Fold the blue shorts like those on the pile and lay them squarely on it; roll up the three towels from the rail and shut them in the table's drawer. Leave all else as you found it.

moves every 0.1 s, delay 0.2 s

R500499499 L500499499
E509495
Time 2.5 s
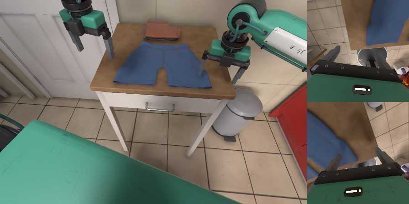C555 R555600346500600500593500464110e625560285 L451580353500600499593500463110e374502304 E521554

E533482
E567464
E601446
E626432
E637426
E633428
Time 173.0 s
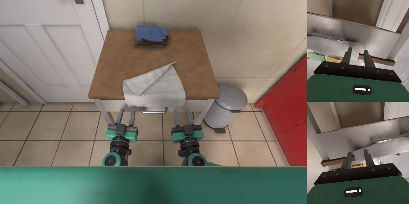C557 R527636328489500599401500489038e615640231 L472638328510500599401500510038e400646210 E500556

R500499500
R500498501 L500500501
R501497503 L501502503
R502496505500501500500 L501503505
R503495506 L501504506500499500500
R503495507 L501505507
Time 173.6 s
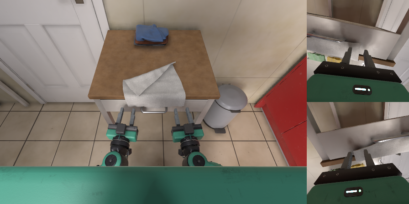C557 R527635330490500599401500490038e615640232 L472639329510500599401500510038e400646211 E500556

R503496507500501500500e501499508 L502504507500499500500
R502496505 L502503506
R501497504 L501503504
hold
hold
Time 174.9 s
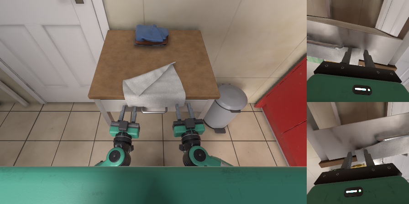C557 R528633334491500600400500491038e616640235 L473642333509500600400500509038e403648213 E500556

R499499501
hold
R500499500
R500499501 L500499500
hold
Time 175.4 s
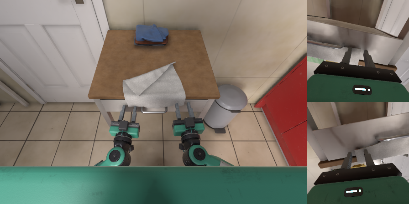C557 R528633334491500600400500491038e615640235 L473642333509500600400500509038e403648214 E500556

R500499501
hold
R499499501 L500500500
hold
R500500500
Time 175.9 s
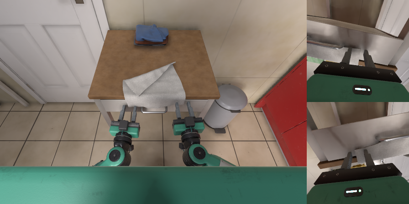C557 R528633335491500600400500491038e615640236 L473642334509500600400500509038e403648214 E500556

hold
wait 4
R500499500 L500499500
R499499502 L500499502
R499499503 L500499503
R500499503 L499499503
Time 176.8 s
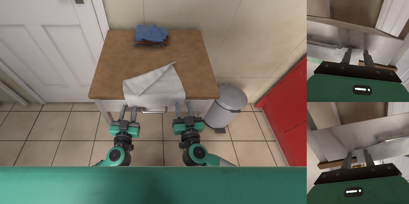C557 R528633336491500600400500491038e615640236 L473642334509500600400500509038e403648214 E500556

R500499502
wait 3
L500500501
R500499501
hold
R500499502
hold
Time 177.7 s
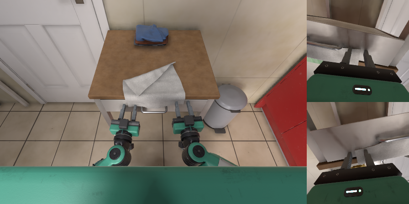C557 R528633336491500600400500491038e615640237 L473642335509500600400499509038e404648215 E500556

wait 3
R499499502
R498499501 L502500501
R497499501 L503500500
R496499501 L504500500
R496499501 L503499500
R496499501 L503499500
R496499500 L502499500
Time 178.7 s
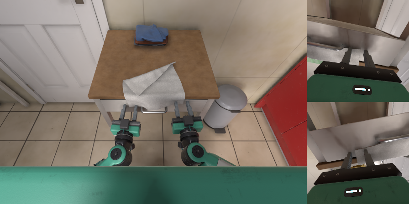C557 R527633336491500600400500491038e613641237 L474642335509500600400499509038e405649215 E500556

hold
hold
hold
hold
R500499501500500500462 L500499500501500500462
R499499500 L501499500
